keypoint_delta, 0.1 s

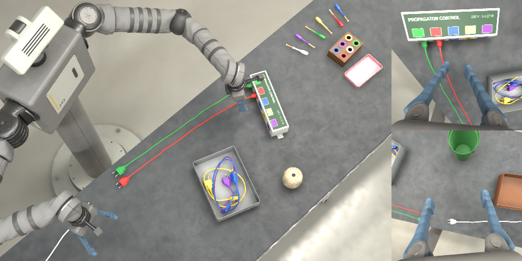R -376 1901 386, 30 94 -16, -47 0 -88, 124. L 124 2032 933, 18 98 -2, 8 -4 -100, 38. Camera 2145, -3 93 37, 100 3 0

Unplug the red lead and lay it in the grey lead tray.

R500500500500500500500500500 L524522545498503515474499511
